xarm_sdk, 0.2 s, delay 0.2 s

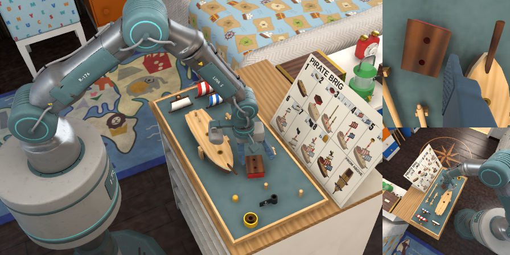R 601 -13 79, 0 1 -100, -100 9 0, 77. Base. Camera 425 -875 1152, 2 70 -72, 99 -13 -10
arm.set_servo_cartesian([601.0, -13.3, 78.5, -180.0, 0.3, -95.1])
arm.set_gripper_position(727)
base.move(0.0, 0.0, 0.0)

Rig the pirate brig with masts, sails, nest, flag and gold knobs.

arm.set_servo_cartesian([601.9, -14.5, 45.9, -180.0, -0.2, -95.1])
base.move(-0.1, 0.2, 0.0)
